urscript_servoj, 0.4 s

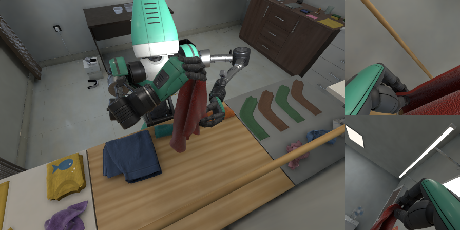R joints 102 6 -14 48 122 -77 -40, 516 -1 1461, -17 92 -34, -5 34 94, 0, tips 19 40 124, 23 58 128, 4 54 126, -12 47 121, -28 49 110. L joints -59 116 79 124 20 -20 173, 538 45 1236, 25 -97 0, -97 -25 0, 0, tips 15 -38 125, 21 -51 126, 6 -49 127, -12 -47 122, -28 -49 109. Torso joints 228. Base. Camera 834 -192 1738, -57 22 -80, 35 94 1
servoj([1.7837, 0.1007, -0.2425, 0.8455, 2.1334, -1.3394, -0.7025]) # right
rq_move(254) # right
set_thumb([0.019, 0.040, 0.124]) # right
set_index([0.023, 0.058, 0.128]) # right
set_middle([0.004, 0.054, 0.126]) # right
set_ring([-0.012, 0.047, 0.121]) # right
set_little([-0.028, 0.049, 0.110]) # right
servoj([-1.0249, 2.0187, 1.3744, 2.1580, 0.3548, -0.3502, 3.0148]) # left
rq_move(255) # left
set_thumb([0.015, -0.038, 0.125]) # left
set_index([0.021, -0.051, 0.126]) # left
set_middle([0.006, -0.049, 0.127]) # left
set_ring([-0.012, -0.047, 0.122]) # left
set_little([-0.028, -0.049, 0.109]) # left
set_torso([0.228])
set_base([0.000, 0.000, 0.0000])

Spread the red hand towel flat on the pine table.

servoj([1.8110, 0.1294, -0.2742, 0.8304, 2.0831, -1.3271, -0.6848]) # right
rq_move(255) # right
set_thumb([0.020, 0.073, 0.106]) # right
set_index([0.019, 0.031, 0.116]) # right
set_middle([0.005, 0.042, 0.120]) # right
servoj([-0.7368, 2.0348, 1.1382, 2.1069, 0.6238, -0.3189, 2.7204]) # left
set_thumb([0.020, -0.076, 0.106]) # left
set_index([0.019, -0.030, 0.116]) # left
set_middle([0.005, -0.037, 0.120]) # left
set_base([0.000, 0.000, -0.0002])
